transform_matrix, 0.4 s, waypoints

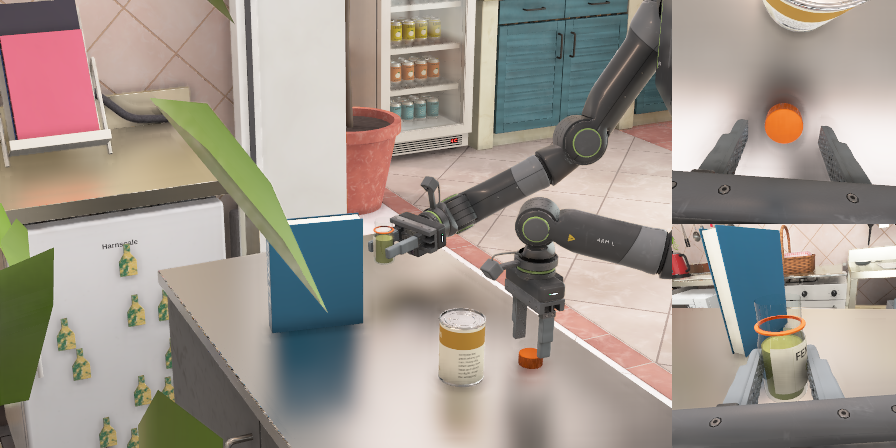R 653 98 936, 65 76 -9, 76 -65 0, 38. L 375 394 904, 0 0 -100, 50 -87 0, 67. Camera 446 2073 1728, 14 -93 -35, -99 -15 -1
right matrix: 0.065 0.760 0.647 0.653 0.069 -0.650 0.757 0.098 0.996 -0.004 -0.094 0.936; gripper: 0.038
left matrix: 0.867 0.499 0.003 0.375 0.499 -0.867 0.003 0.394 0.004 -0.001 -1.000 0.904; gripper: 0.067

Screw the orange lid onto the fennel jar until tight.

right matrix: 0.064 0.760 0.647 0.653 0.068 -0.650 0.757 0.098 0.996 -0.004 -0.093 0.937; gripper: 0.029
left matrix: 0.867 0.499 0.001 0.375 0.499 -0.867 0.002 0.395 0.002 -0.002 -1.000 0.876; gripper: 0.022
